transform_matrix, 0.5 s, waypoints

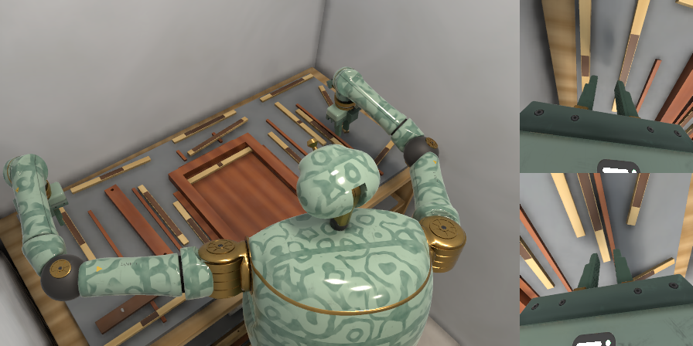R 658 -202 94, 7 -12 -99, 49 -86 14, 24. L 390 662 94, 0 -1 -100, 42 -91 1, 30. Base. Camera -378 281 1137, 64 -14 -76, -15 -99 5
right matrix: 0.869 0.490 0.070 0.658 0.495 -0.860 -0.122 -0.202 0.000 0.140 -0.990 0.094; gripper: 0.024
left matrix: 0.908 0.419 -0.001 0.390 0.419 -0.908 -0.006 0.662 -0.004 0.005 -1.000 0.094; gripper: 0.030
base: 0.000 0.000 0.000

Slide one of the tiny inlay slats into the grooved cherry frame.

right matrix: 0.869 0.490 0.069 0.658 0.495 -0.860 -0.122 -0.202 0.000 0.140 -0.990 0.094
left matrix: 0.852 0.523 -0.005 0.373 0.523 -0.852 0.001 0.700 -0.004 -0.004 -1.000 0.094
